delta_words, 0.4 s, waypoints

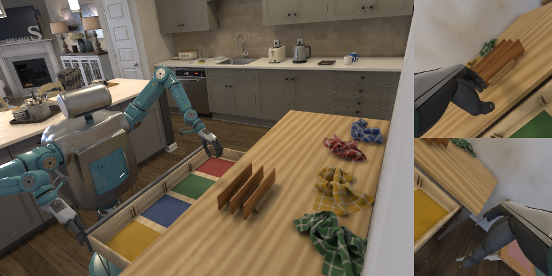R -529 633 679, 0 100 0, 82 0 -58, 96, tips 15 -12 123, 21 106 124, 4 106 125. L -36 634 1137, 14 98 -15, -77 20 61, 36, tips 15 -21 124, 21 -73 125, 4 -73 125. Base. Camera 1616, -5 43 90, 99 11 0

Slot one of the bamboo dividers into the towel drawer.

R right 0 tipaway 0 L right 28 up 22 near 43 tipaway 8 ccw 3 tipleft 8 open 1t500500500 B500500500
